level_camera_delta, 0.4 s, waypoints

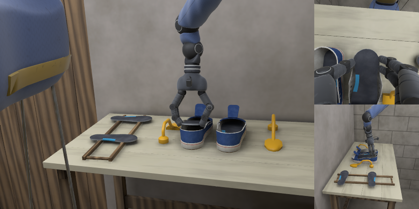R 102 419 1173, -7 97 -24, -96 0 29, 63, tips 0 -43 176, 15 41 178, -15 43 178. Base. Camera 517, -2 28 96, 100 6 0

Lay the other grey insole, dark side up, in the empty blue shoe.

R505506516500500500485t500512498i500491498m500490498 B500501500
